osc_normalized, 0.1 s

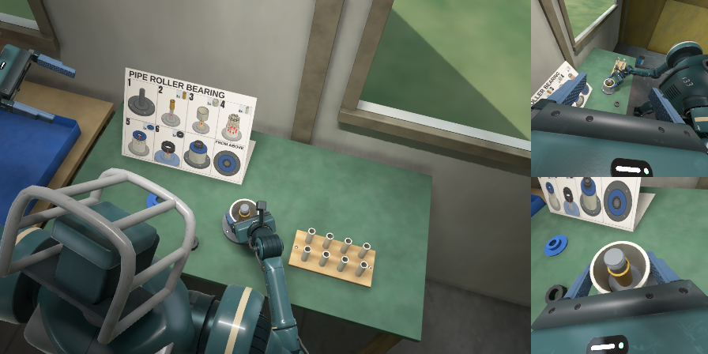R 480 -113 74, 67 51 -54, 60 -80 -1, 88. L 370 264 563, 15 -91 -40, -99 -13 -8, 110. Base. Camera -162 -266 1262, 55 9 -83, 26 -96 7

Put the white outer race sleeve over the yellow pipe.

[-0.002, 0.000, -0.002, 0.002, 0.006, 0.001, -0.90, 0.000, 0.000, 0.000, 0.000, 0.000, 0.000, -1.00, 0.000, 0.000, 0.000]
